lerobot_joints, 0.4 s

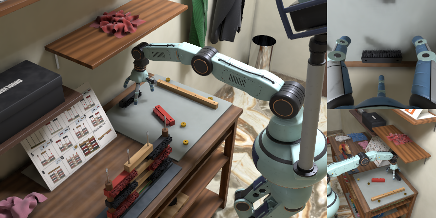R joints 25 68 32 4 66 -59, 657 -312 87, 13 -5 -99, 83 55 8, 142, tips 0 -82 147, 71 41 147, -71 41 146. Torso joints 285. Base. Camera 287 1344 1289, 11 -78 -61, -99 -14 -1
{"j1.pos": 25.0, "j2.pos": 67.8, "j3.pos": 31.6, "j4.pos": 4.0, "j5.pos": 66.1, "j6.pos": -59.3, "grip.pos": 100, "thumb_x.pos": 0.0, "thumb_y.pos": -81.8, "thumb_z.pos": 146.6, "index_x.pos": 71.2, "index_y.pos": 40.8, "index_z.pos": 146.5, "middle_x.pos": -71.0, "middle_y.pos": 41.0, "middle_z.pos": 146.4, "t1.pos": 284.7, "forward.pos": 0.0, "left.pos": 0.0, "turn_left.pos": 0.0}

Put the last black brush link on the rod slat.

{"j1.pos": 24.9, "j2.pos": 68.9, "j3.pos": 32.1, "j4.pos": 4.0, "j5.pos": 64.5, "j6.pos": -59.3, "grip.pos": 100, "thumb_x.pos": 0.0, "thumb_y.pos": -82.1, "thumb_z.pos": 146.6, "index_x.pos": 71.2, "index_y.pos": 40.7, "index_z.pos": 146.6, "middle_x.pos": -71.0, "middle_y.pos": 40.9, "middle_z.pos": 146.5, "t1.pos": 284.7, "forward.pos": 0.0, "left.pos": 0.0, "turn_left.pos": 0.0}
